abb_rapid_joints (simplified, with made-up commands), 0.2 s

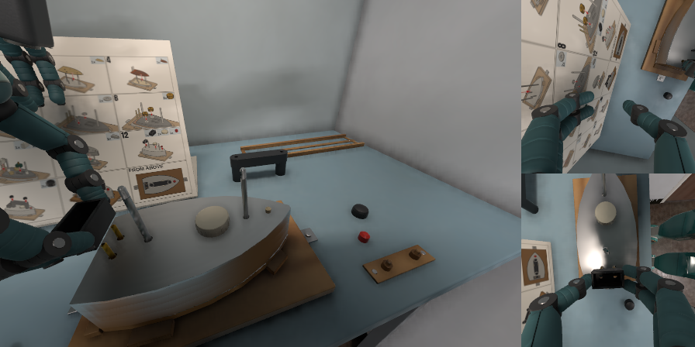R joints 124 5 -96 84 -69 81 88, 321 126 117, 5 -26 -97, -99 -17 0, 38, tips 0 -28 145, 12 27 146, -12 27 146. L joints 106 71 -88 101 -75 83 -109, 476 242 191, 0 0 -100, -93 -36 -1, 40, tips 0 30 146, 12 -27 146, -12 -28 147. Torso joints 472. Base. Head -8 32. Camera 197 -13 225, 84 -12 -53, -14 -99 0
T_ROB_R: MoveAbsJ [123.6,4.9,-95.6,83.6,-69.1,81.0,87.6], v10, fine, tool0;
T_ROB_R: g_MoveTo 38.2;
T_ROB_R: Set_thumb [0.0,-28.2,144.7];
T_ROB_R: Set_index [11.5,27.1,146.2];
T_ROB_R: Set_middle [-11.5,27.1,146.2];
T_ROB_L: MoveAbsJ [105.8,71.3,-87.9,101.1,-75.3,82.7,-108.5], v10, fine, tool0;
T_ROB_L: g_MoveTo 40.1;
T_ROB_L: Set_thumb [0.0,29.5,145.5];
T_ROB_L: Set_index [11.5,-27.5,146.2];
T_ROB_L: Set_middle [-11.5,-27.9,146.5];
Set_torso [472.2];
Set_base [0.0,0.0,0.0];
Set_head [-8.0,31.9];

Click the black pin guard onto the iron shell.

T_ROB_R: MoveAbsJ [124.5,5.5,-96.6,84.6,-68.5,79.9,87.6], v30, fine, tool0;
T_ROB_R: g_MoveTo 23.8;
T_ROB_R: Set_thumb [0.0,-7.3,137.7];
T_ROB_R: Set_index [11.5,10.4,141.4];
T_ROB_R: Set_middle [-11.5,10.3,141.3];
T_ROB_L: MoveAbsJ [106.2,71.5,-87.7,101.4,-75.2,82.9,-108.4], v10, fine, tool0;
T_ROB_L: g_MoveTo 40.5;
T_ROB_L: Set_thumb [0.0,29.9,145.4];
T_ROB_L: Set_index [11.5,-27.6,146.2];
T_ROB_L: Set_middle [-11.5,-28.0,146.5];
Set_torso [471.1];
Set_head [-8.1,31.8];
